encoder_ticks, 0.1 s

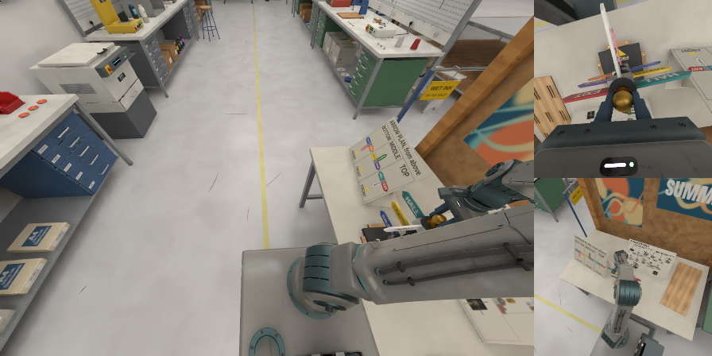R joints 106 24 43 114 -21 50 46, 204 -418 295, 0 0 -100, 99 -13 0, 33. Torso joints 591. Base. Camera -2 145 834, 60 -3 -80, -6 -100 0
3255,2322,2535,3344,1808,2615,2567,33,591,0,0,2048

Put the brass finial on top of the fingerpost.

3198,2301,2460,3349,1861,2606,2852,23,590,0,0,2048
